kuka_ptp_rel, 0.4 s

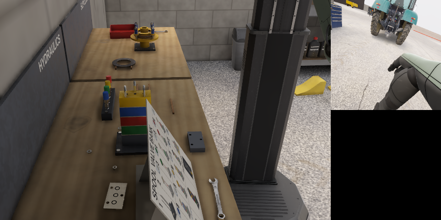R joints -14 39 82 52 -112 -46, 578 299 345, -28 12 -95, 2 99 12, 83, tips 19 -13 147, 19 125 148, 8 52 90, -14 48 80. Torso joints 785. Base. Camera 1328 -452 733, -86 -3 -50, -4 100 1

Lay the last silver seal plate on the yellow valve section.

GRIP(82.8)
SET_base({forward 47.8, left -4.1, turn_left -10.35})
